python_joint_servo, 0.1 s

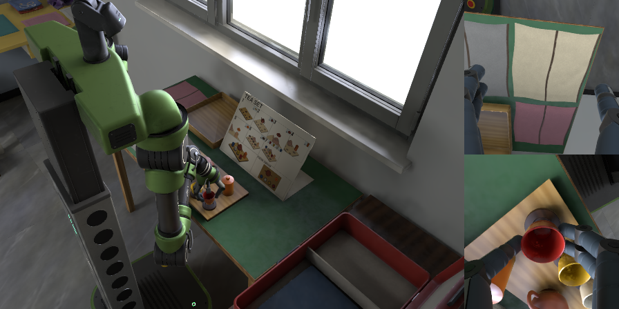R joints -50 -16 125 -39 -97 -112, 318 -46 80, 0 0 -100, -89 45 0, 39, tips 0 -28 145, 12 28 147, -12 29 147. L joints 60 11 123 -22 -99 -155, 267 622 224, 0 0 -100, -9 100 0, 126, tips 0 75 145, 12 -74 147, -12 -74 147. Torso joints 595. Base. Camera -243 -979 1338, 42 59 -69, 81 -58 0
right.servo_j([-0.870, -0.276, 2.185, -0.681, -1.686, -1.962])
right.gripper.move(0.039)
right.move_thumb(0.000, -0.028, 0.145)
right.move_index(0.012, 0.028, 0.147)
right.move_middle(-0.012, 0.029, 0.147)
left.servo_j([1.043, 0.196, 2.147, -0.383, -1.731, -2.710])
left.gripper.move(0.126)
left.move_thumb(0.000, 0.075, 0.145)
left.move_index(0.012, -0.074, 0.147)
left.move_middle(-0.012, -0.074, 0.147)
torso.move(0.595)
base.move(0.000, 0.000, 0.000)

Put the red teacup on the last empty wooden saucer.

right.servo_j([-0.872, -0.279, 2.174, -0.681, -1.677, -1.951])
right.gripper.move(0.025)
right.move_thumb(0.000, -0.020, 0.143)
right.move_index(0.012, 0.021, 0.146)
right.move_middle(-0.012, 0.021, 0.146)
left.servo_j([1.043, 0.196, 2.148, -0.383, -1.730, -2.710])
